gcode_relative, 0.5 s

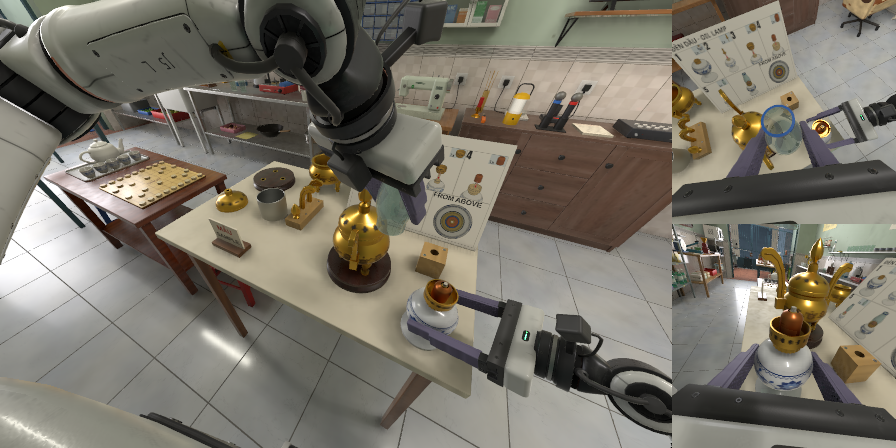R 425 -76 74, 38 85 -38, 91 -41 0, 91. L 445 21 292, 51 -29 -81, -50 -87 0, 58. Base. Camera 151 26 491, 72 23 -65, 30 -95 0

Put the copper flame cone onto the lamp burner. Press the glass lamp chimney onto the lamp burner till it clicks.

T1 G91 G1 X0.0 Y0.0 Z0.0 A0.0 B0.0 C0.0 S81.8
T2 G91 G1 X-16.9 Y-90.4 Z-58.6 A-0.4 B-0.9 C-19.0 S46.8
